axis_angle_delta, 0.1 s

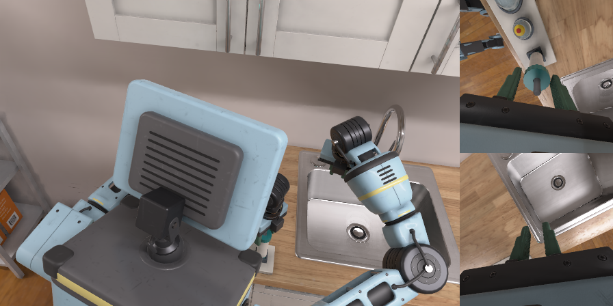R 548 -246 309, 34 0 -94, 1 -100 1, 22. L 365 -115 144, 0 0 -100, 94 -35 1, 50. Base. Camera -195 -261 1040, 64 31 -70, 45 -89 2

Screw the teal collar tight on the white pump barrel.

left position: 0.0 0.0 0.0; rotation: 0.11 -0.14 0.98 0.4; gripper: 3.4
base: 0.0 0.0 0.0
